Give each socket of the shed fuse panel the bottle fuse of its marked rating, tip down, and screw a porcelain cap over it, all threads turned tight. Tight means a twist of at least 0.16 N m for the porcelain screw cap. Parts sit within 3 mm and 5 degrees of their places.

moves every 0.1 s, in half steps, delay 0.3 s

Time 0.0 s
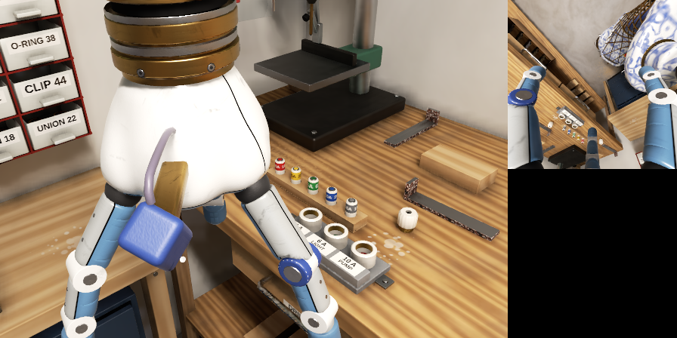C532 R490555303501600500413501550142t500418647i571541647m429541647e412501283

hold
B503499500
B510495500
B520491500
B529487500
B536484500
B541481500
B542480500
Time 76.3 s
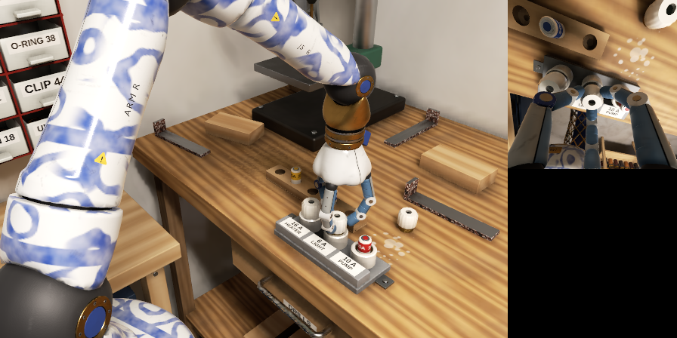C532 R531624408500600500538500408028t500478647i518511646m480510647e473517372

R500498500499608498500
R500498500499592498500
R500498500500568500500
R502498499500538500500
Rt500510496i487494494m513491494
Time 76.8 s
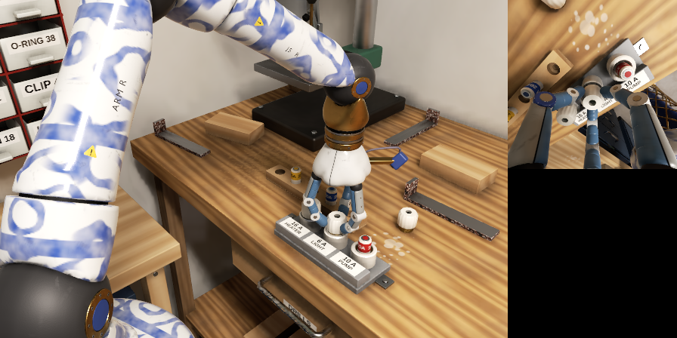C532 R531624408500600500440500420028t500479646i519511646m480511647e467521379

Rt500508497i489495495m510492495
R500496500m511492495
Rt500506497i492496496m508494496
Rt500502499i497499499m503498499
Rt500499500i501500500m500501500
R500496500500498500500t500499500i501500500m499501500
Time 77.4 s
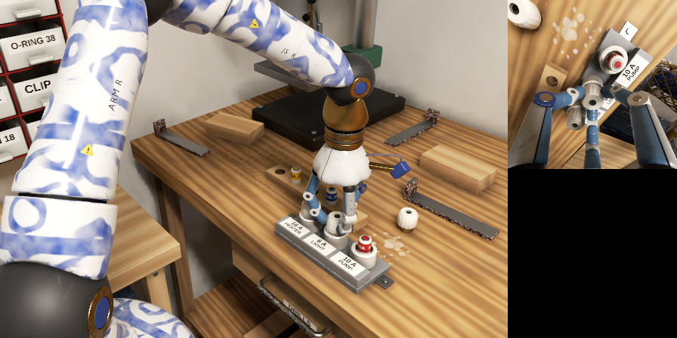C532 R531624408500600500423500436029t500478646i519512646m480512647e466522381

R500498500500488500500t500498500i501501500m499500500
R500500500500468500500t500498500i501501500m498501500
R499500498500446500500t500496500i503502500m497502500
R499500498500418500500
R502500499500398500500
R502498499500390500500t500499500i501500500m500500499
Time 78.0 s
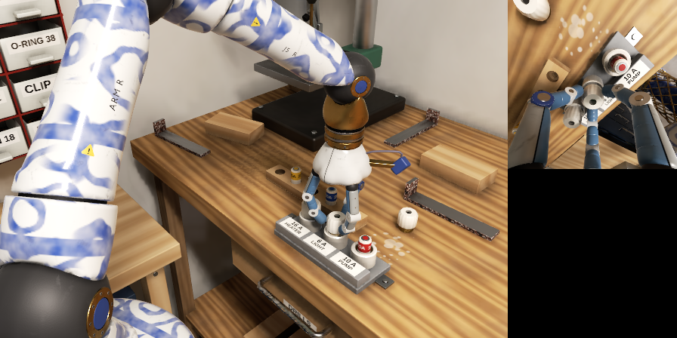C532 R531624408500600500435500424035t500476647i521513647m477513647e466521380

R500498500500388500500
R500500500501388502500
R500500500501388502500
R500500500500388500500
R500500500500388500500
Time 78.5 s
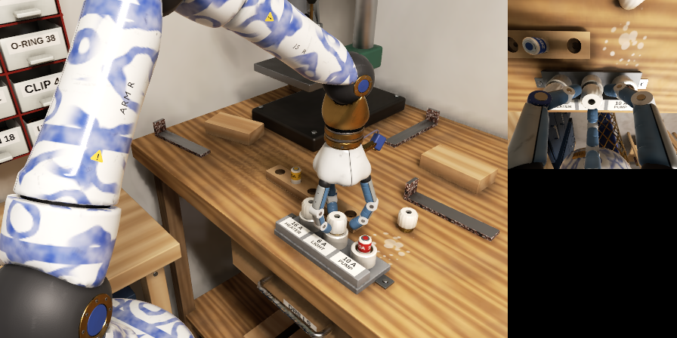C532 R531624408500600500527500404039t500473647i524514647m476514647e471518374

R500498500501388502500
R500498500501388502500
R499500498500388500500
R500500500500388500500
R500500500501388502500
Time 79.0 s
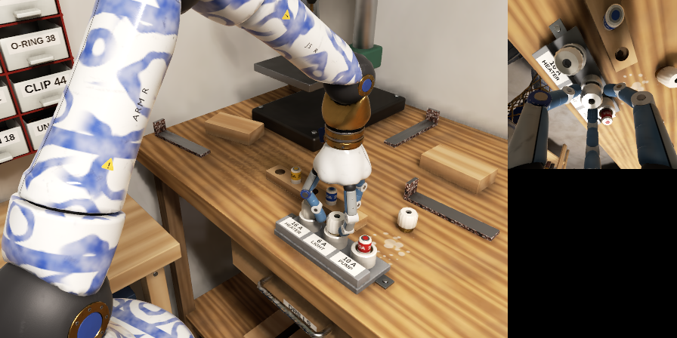C532 R532624408500600500597500478039t500473647i524514647m476514647e477516368

R502500499501388502500
R502500499500388500500
R500498500500388500500
R500498500501386502500
R500500500501388502500
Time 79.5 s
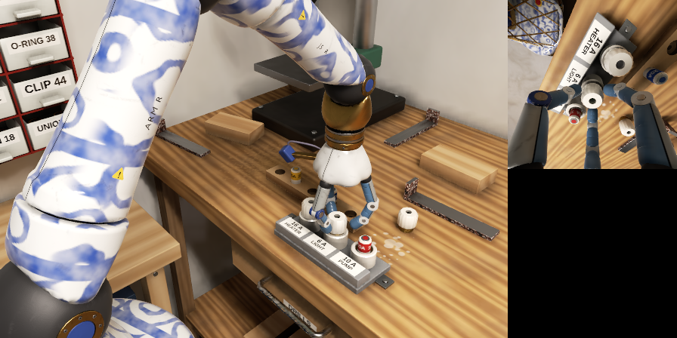C532 R532624408500600500567500574039t500473647i524514647m476514647e482515362

R500500500500388500500
R500500500500388500500
R500500500500388500500
R500500500501388502500
R500500500501390502500
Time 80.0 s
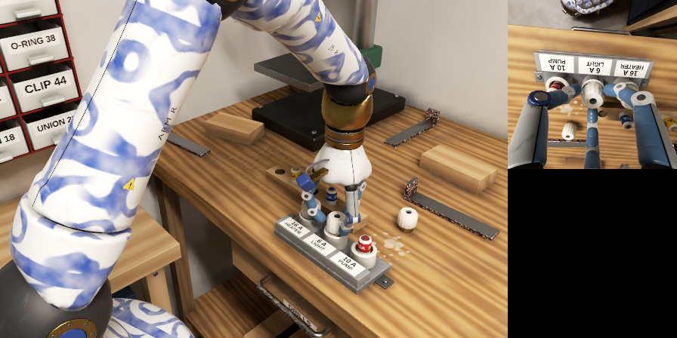C532 R532624408500600500467500594039t500473647i524514647m476514647e487515357

R500500500503388500500
R500500500502388499500
R499500498500388500500
R499500498500388500500
R500500500503392500500
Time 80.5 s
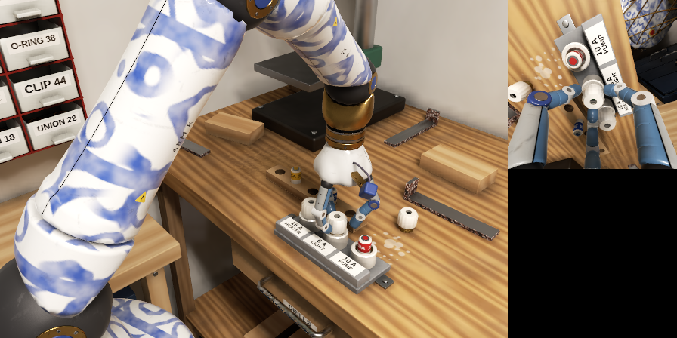C532 R532624408500600500401500517039t500473647i524514647m476514647e493516352

R500498500501408502500e513506487
R500498500500434500500
R498500501500464500500
R500500500500488500500
hold
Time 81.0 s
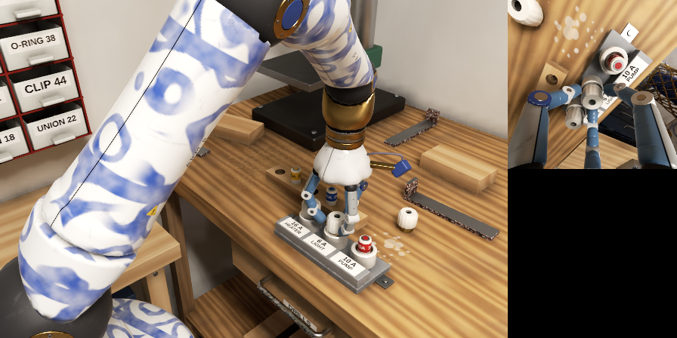C532 R532624408500600500430500429039t500473647i524514647m476514647e498518347

hold
Rt500503500i497498500m502498500
R500500500500502500500t500505500i495497500m504497500
R500500500500504500500t500505500i495497500
Rt500505500i495497500m504498500
R500500500500506500500t500501500i498498499m501499500
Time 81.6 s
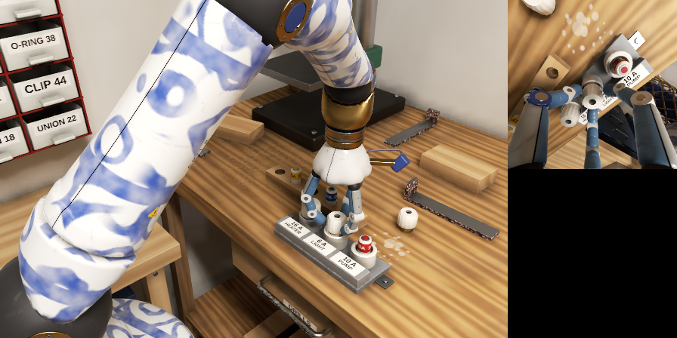C532 R532624408500600500437500422037t500474647i522513647m477514647e499519347

R500500500500512500500t500506497i491495495m508495496
R500500500500532500500t500512494i484491491m515491492
R500500500500556500500t500511495i486493493m514492493
R500498500500584500500m513492494
R500498500500604500500i485493493m513491494
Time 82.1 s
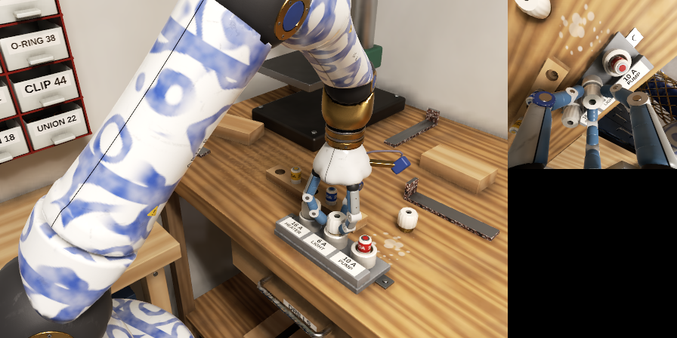C532 R532624408500600500431500428029t500478646i519511647m480512646e498519347

R500500500499612498500t500512495i483492492m515489492
R500500500497616500500t500513494i481491490m517488491
R500498500498618501500t500514494i481490490m518488490
R500498500500616500500
R500500500499616498500
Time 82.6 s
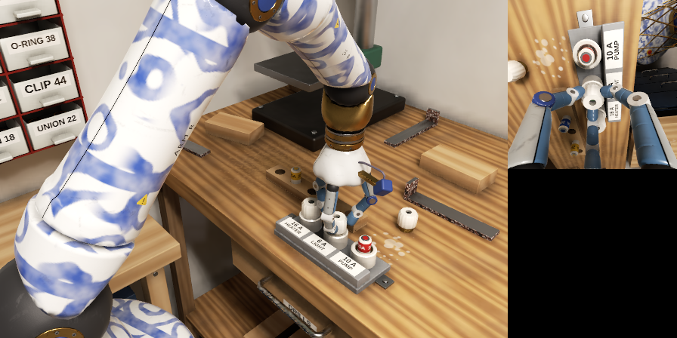C532 R532624408500600500400500509028t500478646i519511646m480512646e494517351

R501500502499616498500
R501498502500616500500
R503498500498616501500
R503500500498616501500
R503500500499616498500
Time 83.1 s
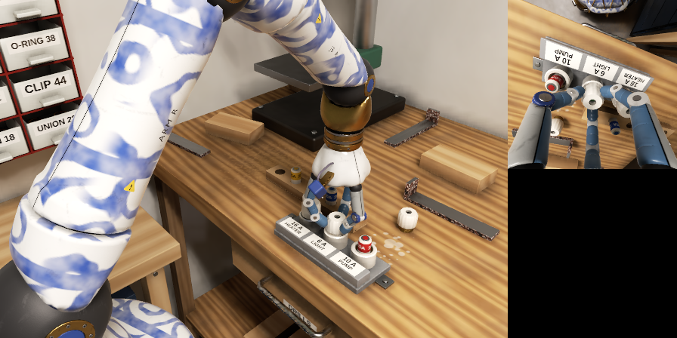C532 R531624408500600500463500593028t500479646i519511646m481512646e488515357

R502498499499614498500
R502500499500614500500i480491490m516489492
R502500499500616500500
R502500499499616498500
R502500499497616500500
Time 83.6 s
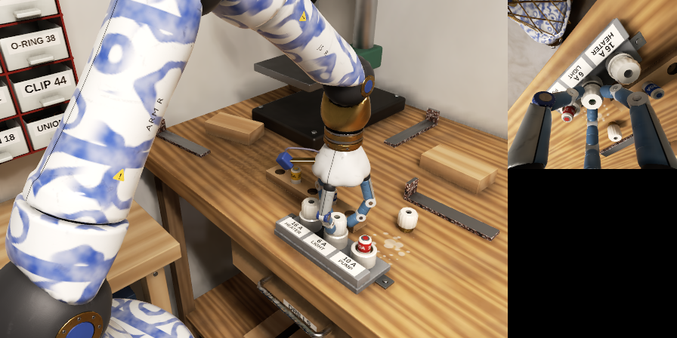C532 R531624408500600500566500576028t500478646i519510646m481511646e483515362

R502500499500616500500
R503500497500616500500
R502500496499616498500i482490490m518490490
R500500497499614498500
R500500497500616500500
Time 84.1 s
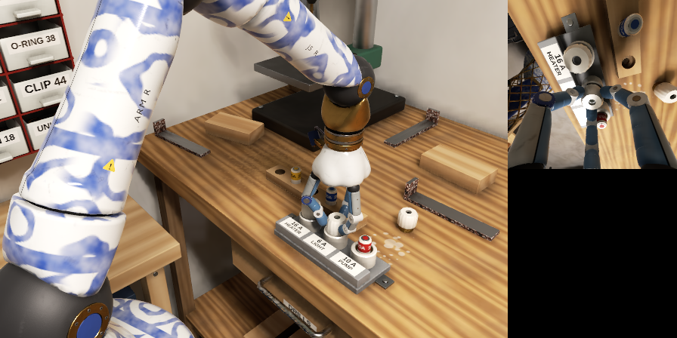C532 R531624408500600500597500476028t500478646i518511646m480510646e477516368

R500500497498614501500
R500500497498616501500
R499500498499616498500
R499500498499614498500
R500498500500600500500
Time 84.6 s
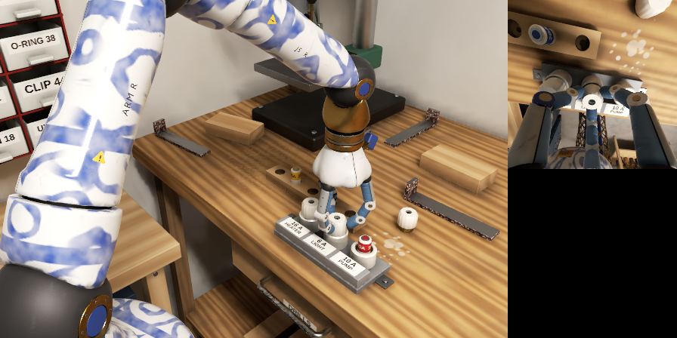C532 R531625408500600500523500403028t500478646i518511646m480510646e472518374

R500498500500586500500t500513494i480497492m513487493
R502498499500568500500t500514493i477498490m513483491
R502498499498550501500i476500490m511481491
R500498500497528500500i476501490m510480491
Ri476502490m510478491
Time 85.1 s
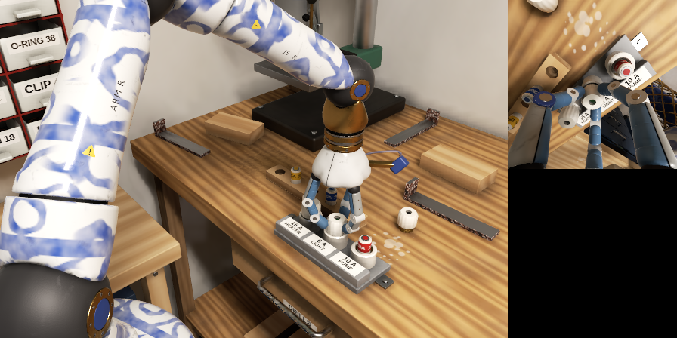C532 R531625408500600501436500424028t500479646i521505646m484516645e466521380

R499498498
Ri476503491m509476491
Ri476504491m509475491
hold
Rt500508497i489499496m506488496
Rt500501500i501498500m501501500
R498498501500500500500t500499500i502499500m500501500
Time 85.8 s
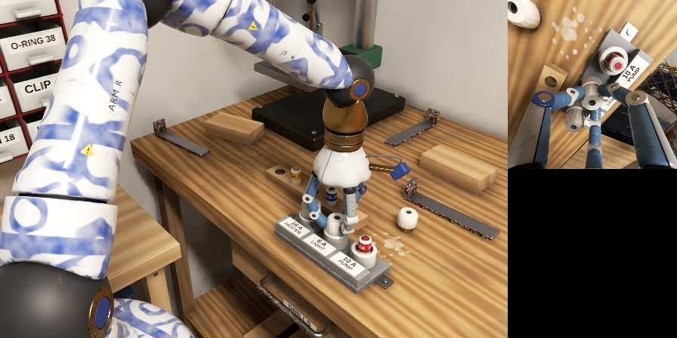C532 R531625408500600499424500435027t500478646i519507646m483516646e465523382

Rt500499500i502500500m499501500
R500498500500498500500t500499499i501501499m498500499
R500496500t500498499i502501499m497501499
R500492500t500493500i507507500m493501500
R500490500i506507501m493499501
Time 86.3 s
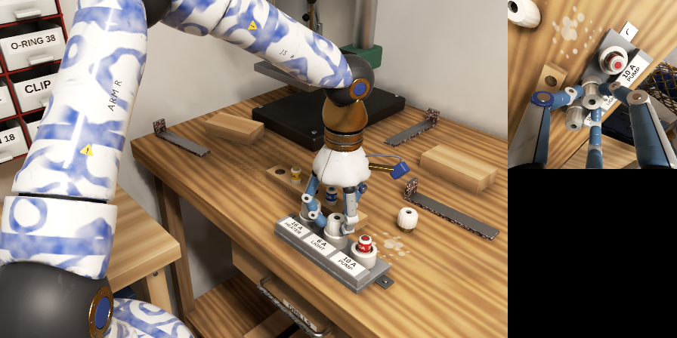C532 R531625408500600499424500435032t500476646i522507646m482518646e465523382

R500486500i504506501m494498501
R500480500
R500474500i500502500m498499500
R500472500
R500470500501494502500
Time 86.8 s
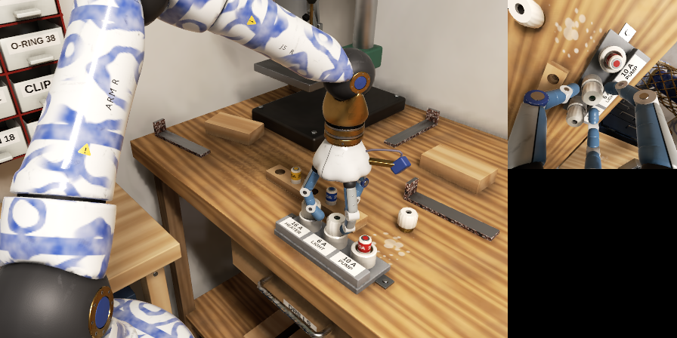C532 R531622408500600499424500435045t500469646i527514646m474516646e465522381

R501466502501486502500
R510464502500468500500
R523466507500444500500
R539474512500424500500
R551486518500408500500
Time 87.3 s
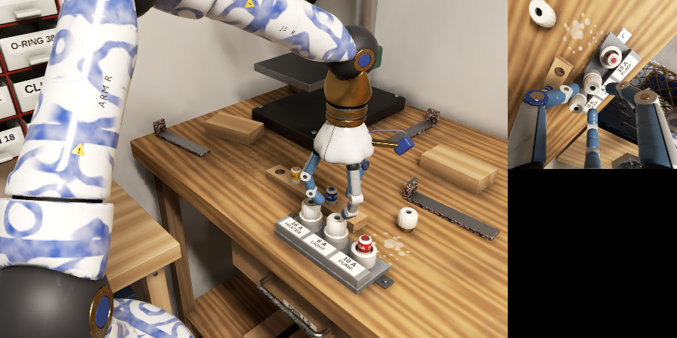C532 R531613408500600500430500429046t500469646i527515646m473516646e464519378

R555496520500398500500
R558502520503396500500
R558504520503394500500
R559504519502394499500
R556506519502396499500
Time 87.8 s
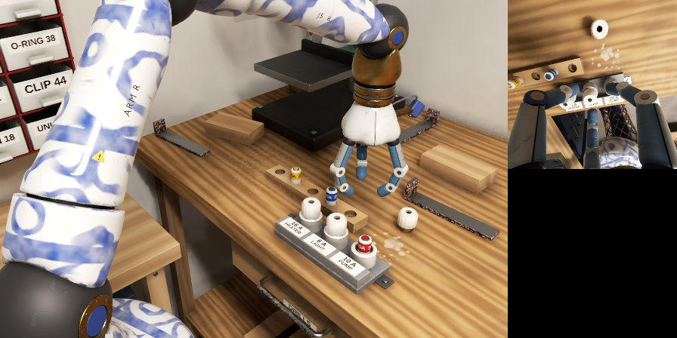C532 R543609412500600499504499400046t500469646i527515646m473516646e474521376

R556512519503396500500
R552520517503396500500
R545530515503394500500
R533536512502394499500
R519540508502396499500
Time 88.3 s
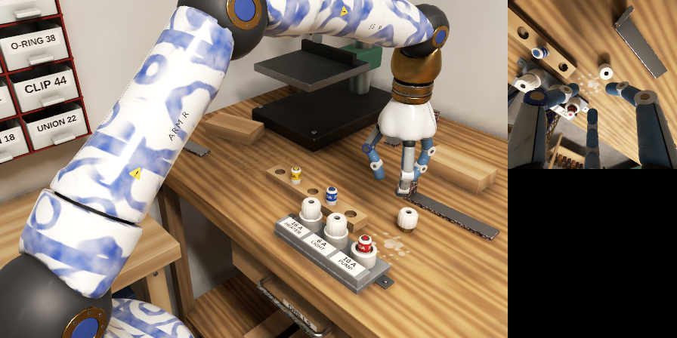C532 R559611417500600499586500449047t500469646i527515646m473516646e490530376

R510536502502402499500
R503530500503412500500
R500522500503430500500
R500514500500454500500
R498508501500476500500
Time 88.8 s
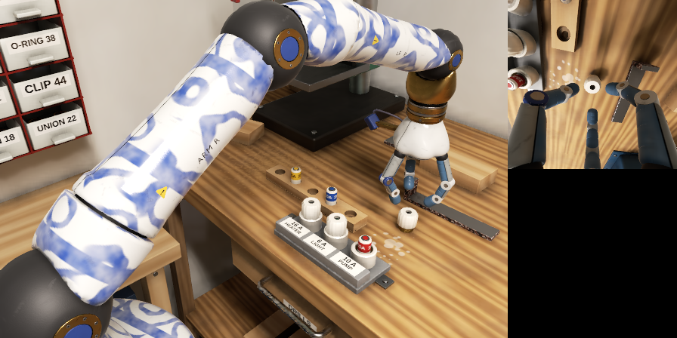C532 R566621420500600500591500542047t500469646i527515646m473516646e501539375

R500504500500492500500
hold
R499500498500500500500
hold
hold
